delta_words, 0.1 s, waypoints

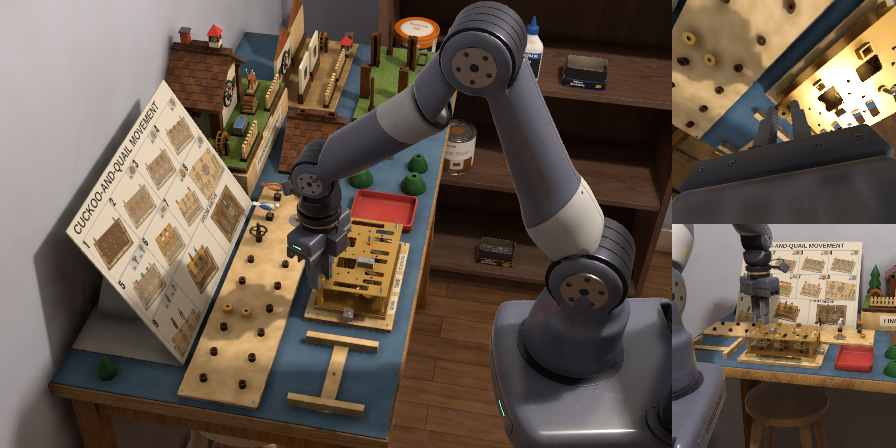R -21 1076 1111, 1 100 0, 60 -1 80, 21. Camera 1160, 0 65 76, 100 0 0

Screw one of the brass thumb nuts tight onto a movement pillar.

R down 1 ccw 42
